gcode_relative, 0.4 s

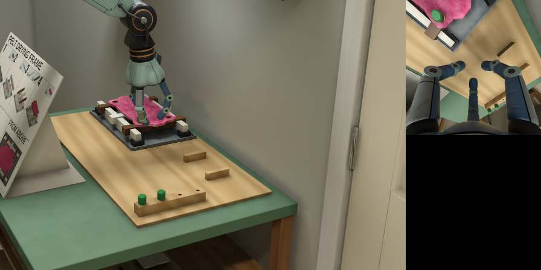R 624 -82 118, 11 -2 -99, 23 -97 4, 36, tips 0 -26 146, 22 13 146, -22 13 146. Base. Camera -61 -1477 732, 47 79 -39, 86 -51 3

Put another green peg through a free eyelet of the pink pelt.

G91 G1 X-34.1 Y-87.4 Z0.0 A0.2 B2.0 C0.1 S36.3
